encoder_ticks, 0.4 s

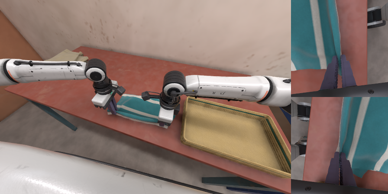R joints 86 18 -96 108 -96 84 4, 369 -21 835, 0 0 -100, 100 -7 0, 4. L joints 90 57 -101 120 85 -81 -30, 385 238 833, 0 0 -100, -100 6 0, 9. Torso joints 322. Base. Head 12 50. Camera 145 16 1287, 63 13 -77, 21 -98 0
3030,2257,955,3278,960,3006,2093,4,3070,2700,904,3413,3010,1126,1703,9,322,0,0,2048,2183,2618

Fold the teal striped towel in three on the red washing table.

3030,2257,955,3278,961,3006,2093,42,3070,2700,904,3413,3010,1125,1701,48,322,0,0,2048,2182,2618
